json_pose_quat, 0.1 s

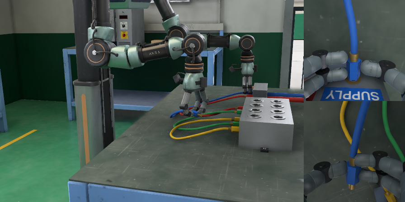R 391 -289 912, 0 0 -100, 40 92 0, 7, tips 0 -16 130, 12 7 128, -12 11 130. L 533 281 866, 6 0 -100, -1 100 0, 15, tips 0 16 129, 12 -16 131, -12 -16 130. Base. Camera 617 -1425 1256, -30 92 -24, 95 30 -2
{"right": {"position": [0.391, -0.289, 0.912], "rotation": [0.001, -0.204, -0.979, 0.000], "gripper": 0.007, "thumb": [0.000, -0.016, 0.130], "index": [0.012, 0.007, 0.128], "middle": [-0.012, 0.011, 0.130]}, "left": {"position": [0.533, 0.281, 0.866], "rotation": [0.030, -0.003, 1.000, 0.000], "gripper": 0.015, "thumb": [0.000, 0.016, 0.129], "index": [0.012, -0.016, 0.131], "middle": [-0.012, -0.016, 0.130]}, "base": [0.000, 0.000, 0.000]}

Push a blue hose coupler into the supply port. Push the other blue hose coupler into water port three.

{"right": {"position": [0.391, -0.289, 0.913], "gripper": 0.000, "thumb": [0.000, -0.003, 0.121], "index": [0.012, 0.000, 0.124], "middle": [-0.012, 0.000, 0.125]}, "left": {"position": [0.533, 0.281, 0.867], "gripper": 0.009, "thumb": [0.000, 0.015, 0.129], "index": [0.012, -0.011, 0.131], "middle": [-0.012, -0.012, 0.130]}}
